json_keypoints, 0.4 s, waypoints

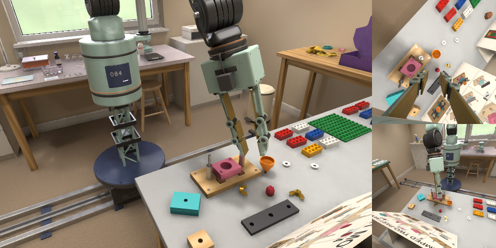R 1010 137 138, 29 16 -94, 79 51 33, 40. Camera 1393 -244 500, -78 39 -49, 46 89 -3
{"arm": {"points": [974.5, 118.3, 251.3, 986.2, 122.2, 128.2, 1033.6, 152.5, 148.2]}}

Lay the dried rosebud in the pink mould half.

{"arm": {"points": [1010.2, 173.3, 240.7, 1033.0, 141.6, 123.4, 1068.7, 188.4, 132.8]}}
